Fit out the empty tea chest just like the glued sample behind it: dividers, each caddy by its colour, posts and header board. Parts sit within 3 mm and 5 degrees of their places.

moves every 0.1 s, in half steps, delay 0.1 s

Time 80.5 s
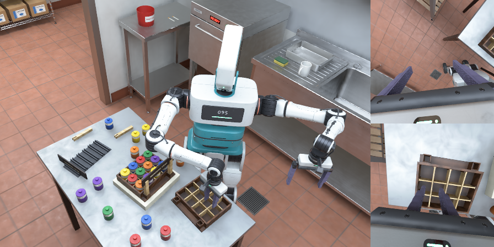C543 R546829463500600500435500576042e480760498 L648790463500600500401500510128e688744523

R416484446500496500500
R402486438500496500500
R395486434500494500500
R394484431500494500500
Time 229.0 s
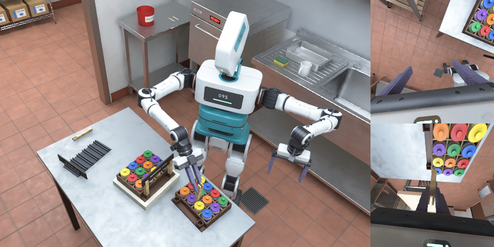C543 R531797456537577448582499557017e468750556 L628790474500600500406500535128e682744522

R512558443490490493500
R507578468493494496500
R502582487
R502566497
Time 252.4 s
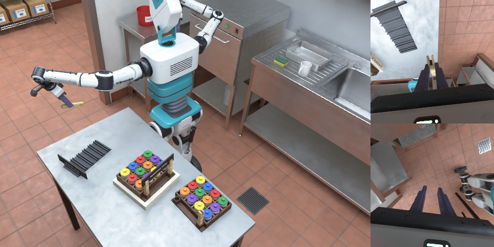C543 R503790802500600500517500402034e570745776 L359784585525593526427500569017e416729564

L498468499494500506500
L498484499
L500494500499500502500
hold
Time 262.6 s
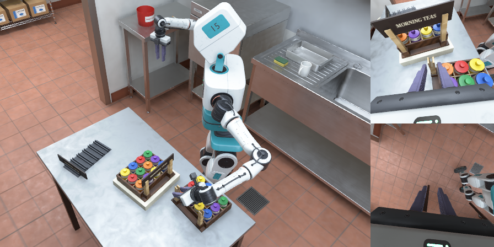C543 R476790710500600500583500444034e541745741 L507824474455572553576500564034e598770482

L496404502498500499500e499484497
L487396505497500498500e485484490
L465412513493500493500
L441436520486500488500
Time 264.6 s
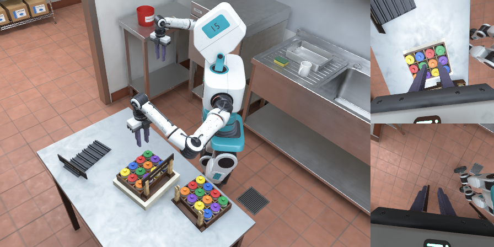C543 R476790710500600500583500444034e541745741 L463790521499600499575501566034e521753482

B500500501
B501500506
B502500513
B503500520
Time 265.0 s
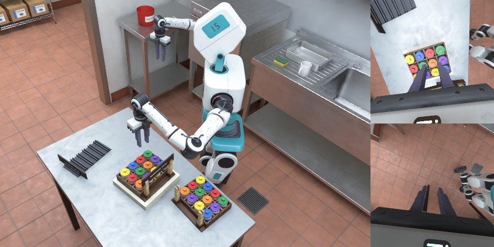C543 R476790710500600500583500445034e540745740 L464790520499600500575501566034e522753482

R498500499 L501500498 B504500527
B505500533
B505500539
B506500545
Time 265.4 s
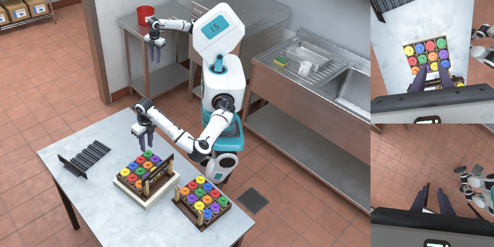C543 R466790702500600500587500451034e528745737 L470790511499600500570501572034e530753478

R499500497 L501500498 B507501551
B508501556
B509500561
B509500565
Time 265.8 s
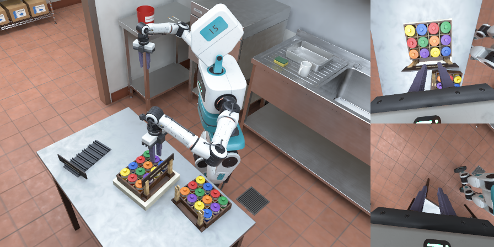C543 R450790683500600500594500465034e506745728 L483790496499600500558501581034e548753472

B510501570
B510501573
L501502498501498498500 B511501577
B511501579
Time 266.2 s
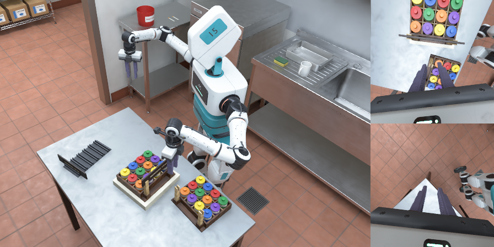C543 R433790655500600500599500485034e479745711 L504790479499600500540501592034e572753469

B511501581
L501500498 B511501583
B512501584
B512501584
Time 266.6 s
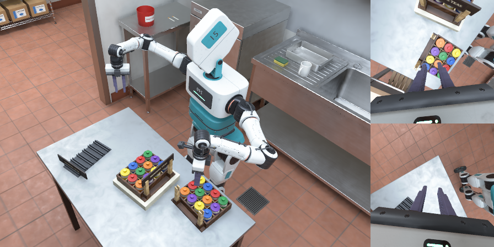C543 R421790618500600500599500510034e452745683 L533790464500600500515500599034e602753472

B512500584
B511500583
B511501582
B511501581
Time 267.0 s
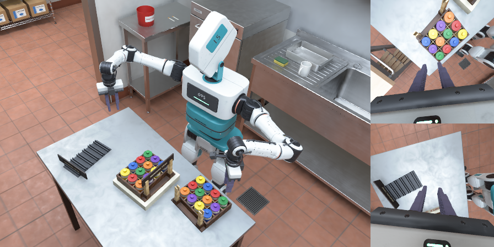C543 R418790578500600500594500535034e431745649 L566790458500600500490500599034e630753482

B511501578
B511501575
R500500500 B510501572
B510500568
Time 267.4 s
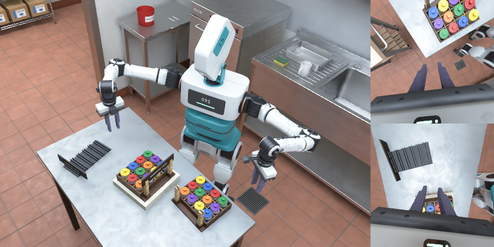C543 R425790541500600500583500556034e421745613 L597790459500600500466500594034e654753498

B509500564
B508501559
R499500502 B507501554
L500500500 B507500548
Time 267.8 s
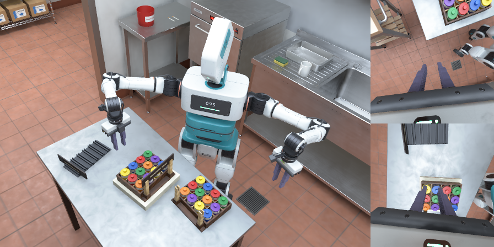C543 R437790512500600500570500571034e420745582 L622790466500600500449500586034e670753515

B506500543
B505500537
L498500499 B504500530
R499498502 B503500524
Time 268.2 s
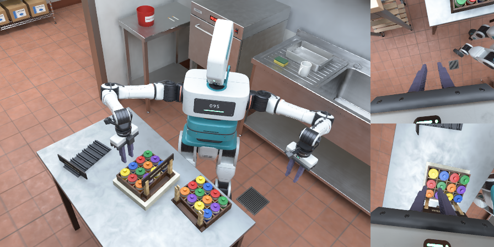C543 R449790495500600500560500580034e422745561 L638790473500600500438500578034e679753528

B503500517
R499500502 L497500501500502500500 B502500510
hold
hold
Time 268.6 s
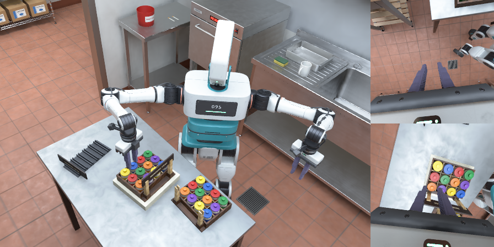C543 R454790488500600500555500583034e423745553 L644790476500600500434500575034e682753534

R497500501500500500494
R487506505
R472512513
R451520520500500500504
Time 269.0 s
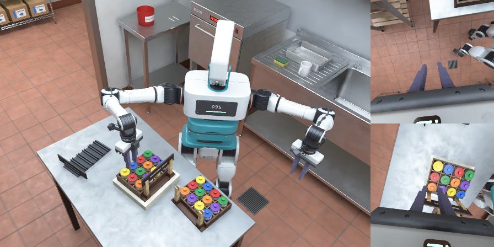C543 R453791489500600500555500583034e423746554 L643790476500600500434500575034e682753534

R434528526
R415536532500502500500
R402540538
R394542542
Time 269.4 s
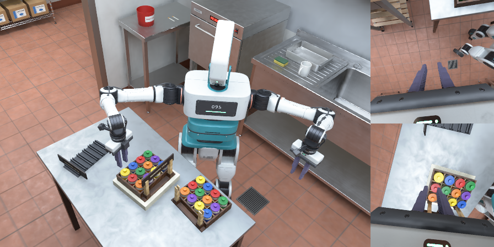C543 R439796494500600500556500583028e419751563 L643790476500600500434500575034e682753534

R394544542
R394544542500502500500
R394544542
R393544544501502503500
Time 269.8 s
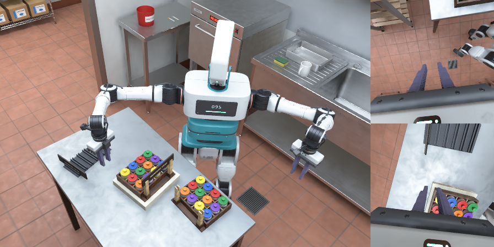C543 R416806503501600500556499583028e417756576 L643790476500600500434500575034e682753534

R394544542
R393544541499502502500
R393544541
R395544540
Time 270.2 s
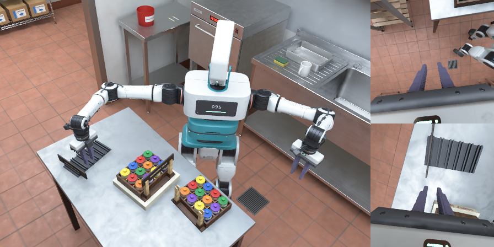C543 R393816512501600500557500582028e417759583 L643790476500600500434500575034e682753534

R402544538
R423548528501502503500
R449550519
R473544508
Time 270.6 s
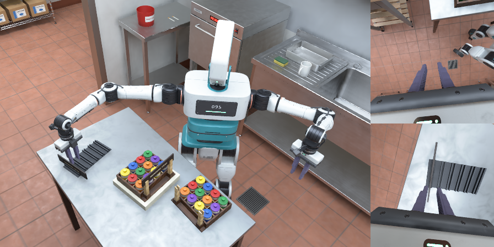C543 R372826521501600500558500581028e417759581 L643790476500600500434500575034e682753534

R489534502
R498518499
hold
hold
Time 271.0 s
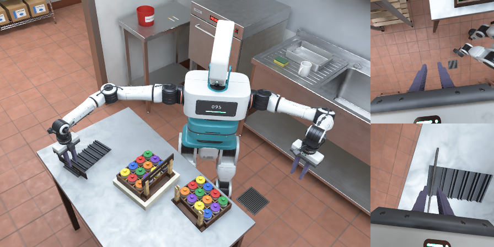C543 R369833522500600500558500581028e417759579 L643790476500600500434500575034e682753534

hold
R499510497
R501520496
R503526495
